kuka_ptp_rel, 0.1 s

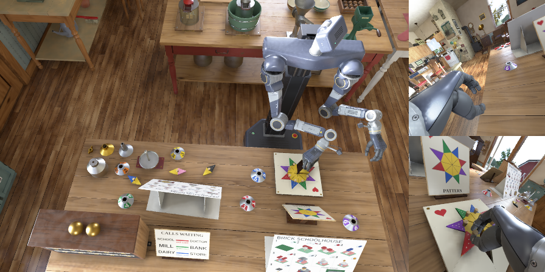R joints -31 41 -39 65 -27 -109 112, 496 60 53, 31 -3 -95, 55 -81 21, 7, tips 15 35 124, 24 57 125, 6 57 125, -10 43 56, -22 41 51. L joints 40 6 4 121 30 -74 -12, 445 385 151, 43 -9 -90, -85 -37 -37, 32, tips 15 -23 124, 24 -70 126, 7 -70 125, -10 -40 66, -22 -39 60. Torso joints 579. Base. Camera 1218 -501 1664, -49 -4 -87, -7 100 -1

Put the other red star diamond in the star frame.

R: PTP_REL {A1 0.42, A2 -0.27, A3 -0.06, A4 0.33, A5 -0.13, A6 0.16, A7 -0.21}
R: GRIP(0.0)
L: GRIP(31.9)
